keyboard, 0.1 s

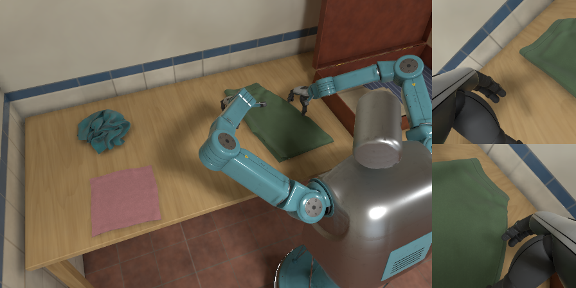R 369 1049 1068, -1 100 1, -45 -2 89, 84, tips 15 -2 124, 22 97 126, 4 96 126. L 66 977 930, -1 100 1, 40 1 -91, 84, tips 15 2 124, 21 -96 125, 4 -96 125. Base. Camera 1115, 0 78 63, 100 0 0

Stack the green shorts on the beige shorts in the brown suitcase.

R> d2 f5 w3 e1
